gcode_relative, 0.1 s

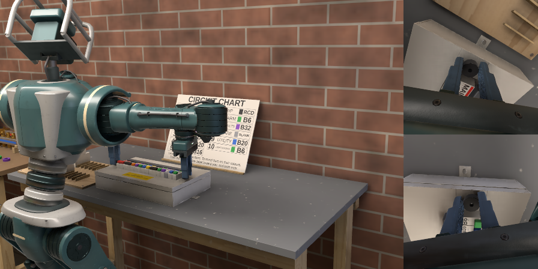R 310 -294 80, 0 0 -100, -96 -29 0, 23. L 305 50 77, 0 0 -100, 96 28 0, 24. Base. Camera -883 -1242 569, 78 58 -23, 59 -81 -3

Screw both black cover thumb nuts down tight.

T1 G91 G1 X-1.0 Y-0.4 Z0.0 A0.0 B0.0 C-11.3 S17.8
T2 G91 G1 X0.8 Y0.4 Z0.0 A0.0 B0.0 C-11.6 S18.4
